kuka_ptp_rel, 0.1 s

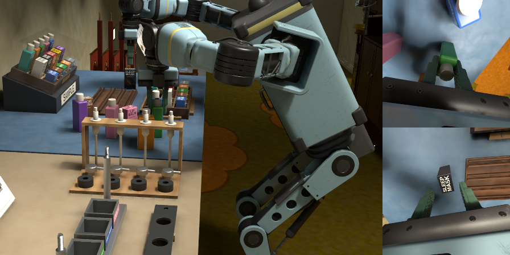R joints 132 36 -94 85 98 -94 40, 581 -217 112, 1 -1 -100, -15 99 -1, 52. L joints 134 68 -96 121 -82 93 -27, 428 319 80, -1 0 -100, -99 -16 1, 30. Torso joints 357. Base. Camera 298 1829 525, 2 -95 -31, -100 -3 4

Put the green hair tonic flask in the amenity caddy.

R: PTP_REL {A1 -0.09, A2 0.04, A3 -0.03, A4 0.05, A5 -0.03, A6 0.07, A7 0.01}
L: PTP_REL {A1 1.27, A2 -0.12, A3 -0.62, A4 -0.14, A5 0.73, A6 0.24, A7 -0.03}
L: GRIP(22.5)
